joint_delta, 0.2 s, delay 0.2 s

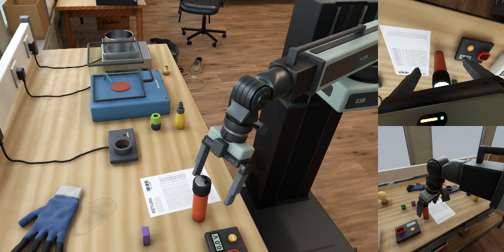R joints 66 64 0 -71 0, 322 -610 117, 13 -30 -95, 91 41 0, 110. Torso joints 739. Camera 810 -823 698, -77 22 -60, 25 97 5

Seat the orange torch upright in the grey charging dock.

R502516501500497463
